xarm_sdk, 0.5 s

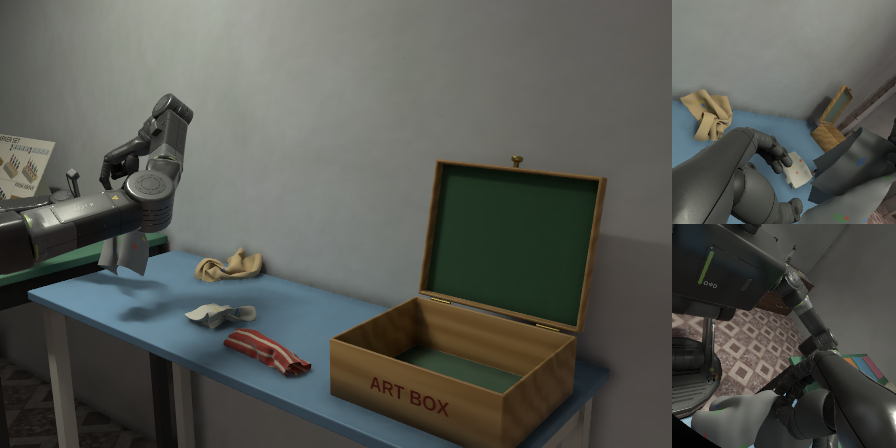R 484 -32 288, -10 10 -99, -70 70 14, 0, tips 18 47 121, 23 59 125, 6 56 124, -10 43 56, -22 42 51. L 537 59 177, -40 -89 -22, -91 40 2, 37, tips 15 -21 124, 24 -73 125, 6 -73 125, -10 -40 66, -21 -39 59. Base. Camera -423 -1432 615, 75 62 -25, 64 -77 -1
right.set_servo_cartesian([483.6, -32.1, 288.0, 172.0, 0.1, -134.9])
right.set_gripper_position(0)
right.move_thumb(17.5, 46.7, 120.9)
right.move_index(23.4, 59.3, 124.6)
right.move_middle(6.3, 56.4, 123.9)
right.move_ring(-9.9, 42.5, 56.0)
right.move_little(-21.8, 41.9, 51.2)
left.set_servo_cartesian([537.1, 58.9, 177.0, 175.1, -77.0, -109.1])
left.set_gripper_position(328)
left.move_thumb(15.1, -20.8, 124.1)
left.move_index(23.8, -72.9, 125.3)
left.move_middle(6.3, -72.9, 125.0)
left.move_ring(-9.8, -40.0, 66.0)
left.move_little(-21.0, -39.2, 59.3)
base.move(0.0, 0.0, 0.0)

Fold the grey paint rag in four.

right.move_thumb(17.3, 56.7, 116.7)
right.move_index(22.5, 50.5, 121.5)
right.move_middle(5.9, 50.0, 120.7)
right.move_ring(-10.2, 42.2, 56.2)
right.move_little(-21.2, 41.2, 51.5)
left.set_servo_cartesian([536.6, 39.0, 193.8, 179.3, -81.6, -120.6])
left.set_gripper_position(296)
left.move_thumb(15.3, -22.4, 124.1)
left.move_index(23.8, -70.4, 124.8)
left.move_middle(6.3, -71.8, 126.0)
left.move_ring(-9.9, -39.9, 66.0)
left.move_little(-21.5, -39.4, 58.9)
base.move(0.0, 0.1, 0.0)
